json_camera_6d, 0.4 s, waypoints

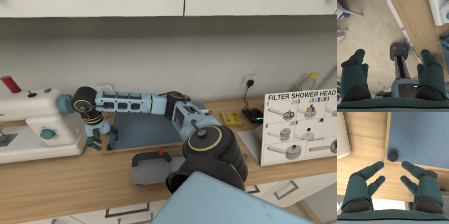R -263 131 556, -1 77 64, 95 -18 24, 35, tips 19 -26 131, 19 26 131, -19 25 131, -19 -26 131. L -483 86 52, 0 77 64, 44 -58 69, 112, tips 19 66 131, 19 -66 131, -19 -66 131, -19 66 131. Base. Head -64 40. Camera 531, 0 -77 -64
{"right": {"position": [-0.263, 0.131, 0.556], "rotation": [-0.298, -0.614, 0.731, 0.954, -0.184, 0.235], "gripper": 0.035, "thumb": [0.019, -0.026, 0.131], "index": [0.019, 0.026, 0.131], "middle": [-0.019, 0.025, 0.131], "ring": [-0.019, -0.026, 0.131]}, "left": {"position": [-0.483, 0.086, 0.052], "rotation": [-0.899, -0.282, 0.335, 0.438, -0.576, 0.690], "gripper": 0.112, "thumb": [0.019, 0.066, 0.131], "index": [0.019, -0.066, 0.131], "middle": [-0.019, -0.066, 0.131], "ring": [-0.019, 0.066, 0.131]}, "base": [0.000, 0.000, 0.000], "head": [-1.117, 0.695]}

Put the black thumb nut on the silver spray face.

{"right": {"position": [-0.262, 0.161, 0.584], "rotation": [-0.290, -0.616, 0.733, 0.957, -0.178, 0.229], "gripper": 0.035, "thumb": [0.019, -0.026, 0.131], "index": [0.019, 0.025, 0.131], "middle": [-0.019, 0.026, 0.131], "ring": [-0.019, -0.026, 0.131]}, "left": {"position": [-0.482, 0.085, 0.052], "rotation": [-0.899, -0.282, 0.334, 0.437, -0.576, 0.690], "gripper": 0.112, "thumb": [0.019, 0.066, 0.131], "index": [0.019, -0.066, 0.131], "middle": [-0.019, -0.066, 0.131], "ring": [-0.019, 0.066, 0.131]}, "base": [0.000, 0.000, 0.000], "head": [-1.115, 0.695]}
